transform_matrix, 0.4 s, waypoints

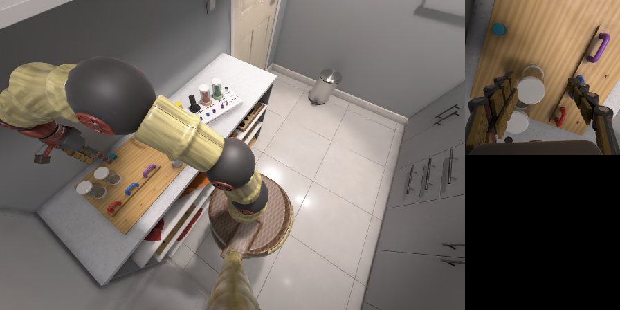R 626 209 193, -1 -1 -100, -91 -42 1, 74. Base. Camera 13 142 795, 25 -38 -89, -83 -55 1
matrix: 0.416 -0.910 -0.007 0.626 -0.910 -0.415 -0.013 0.209 0.009 0.012 -1.000 0.193; gripper: 0.074
base: 0.000 0.000 0.000

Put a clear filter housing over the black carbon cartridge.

matrix: 0.520 -0.854 -0.004 0.631 -0.854 -0.520 0.000 0.250 -0.002 0.003 -1.000 0.177
